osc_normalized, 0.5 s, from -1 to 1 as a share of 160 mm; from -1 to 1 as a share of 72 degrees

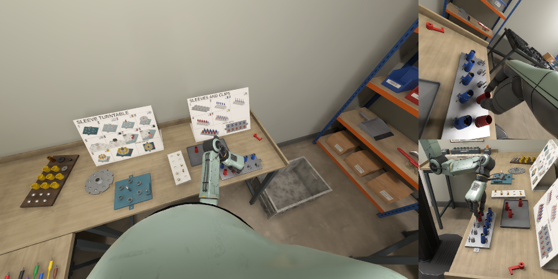R 474 -288 59, -1 -3 -100, -40 -91 3, 6, tips 19 38 149, 21 72 151, 8 54 76, -14 51 67. Base. Head -17 52. Camera 102 -22 884, 59 -18 -79, -29 -96 0

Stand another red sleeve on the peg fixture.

[0.001, 0.000, -0.016, 0.000, 0.000, 0.000, 0.80, -0.008, -0.088, 0.015, -0.016, 0.082, 0.023, 0.000, 0.000, 0.000, 0.000, 0.000, 0.000, 0.000, 0.000, 0.000, 0.000, 0.000]
